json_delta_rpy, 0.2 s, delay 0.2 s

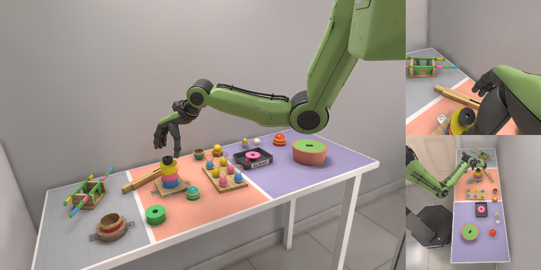R 569 -226 147, 14 20 -97, 87 -49 3, 80, tips 15 -1 124, 21 94 126, 4 94 125, -12 95 121. Base. Camera 236 452 498, 27 -88 -38, -96 -27 -6

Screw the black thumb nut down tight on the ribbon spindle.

{"arm": {"position": {"x": -6.1, "y": 0.9, "z": 13.1}, "rotation": {"roll": -4.9, "pitch": -2.4, "yaw": 5.3}, "grip": 0.83}}
